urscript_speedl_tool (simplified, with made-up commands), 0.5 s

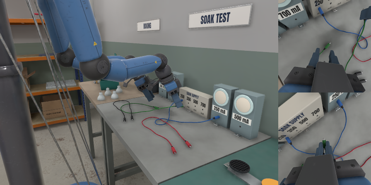R 180 317 835, 43 90 1, 3 0 -100, 10. L 58 332 983, 49 87 -11, -23 0 -97, 34. Base. Camera 392, -1 29 96, 100 2 0

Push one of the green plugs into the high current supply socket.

right: speedl(in_tool([0.092, 0.028, 0.079, 0.28, 0.00, -0.59]), a=5)
right: rq_move(255)
left: speedl(in_tool([0.011, 0.022, 0.021, -0.03, -0.01, 0.06]), a=5)
left: rq_move(162)
set_base([0.000, 0.000, 0.000])
